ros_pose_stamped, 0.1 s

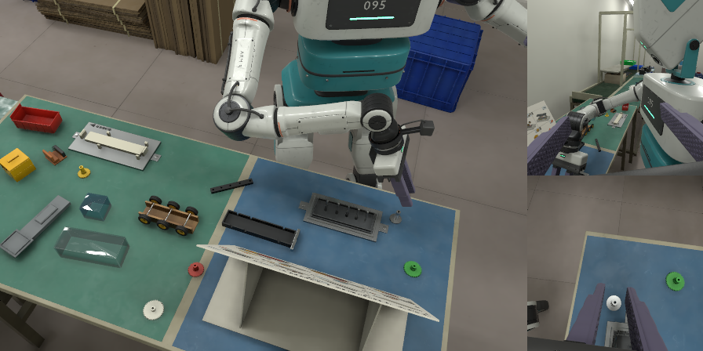R 439 77 101, 19 42 -89, 91 -41 0, 30. L 288 245 482, -10 -99 -9, -98 8 20, 128. Camera 1033 -309 982, -61 5 -79, 7 100 1
right_pose: {position: {x: 0.4391, y: 0.0773, z: 0.1010}, orientation: {x: -0.815, y: -0.528, z: -0.201, w: 0.128}}
right_gripper: {position: 0.0299}
left_pose: {position: {x: 0.2884, y: 0.2452, z: 0.4819}, orientation: {x: 0.549, y: -0.496, z: 0.399, w: 0.542}}
left_gripper: {position: 0.1280}

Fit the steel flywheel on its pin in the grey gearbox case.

right_pose: {position: {x: 0.4335, y: 0.0553, z: 0.0833}, orientation: {x: -0.816, y: -0.529, z: -0.198, w: 0.127}}
left_pose: {position: {x: 0.2882, y: 0.2453, z: 0.4821}, orientation: {x: 0.549, y: -0.496, z: 0.399, w: 0.542}}
